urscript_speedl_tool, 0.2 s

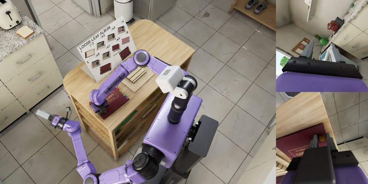R -192 1411 654, 0 100 -1, -82 0 -57, 31. L -513 1242 566, -91 -20 38, -5 93 37, 52. Base. Camera 1453, 3 87 50, 100 -3 0

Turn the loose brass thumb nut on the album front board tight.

speedl(in_tool([-0.001, 0.000, 0.003, 0.02, -0.02, -2.16]), a=5) # right
rq_move(171) # right
speedl(in_tool([0.000, 0.000, 0.000, 0.00, 0.00, 0.00]), a=5) # left
rq_move(114) # left
set_base([0.000, 0.000, 0.00])
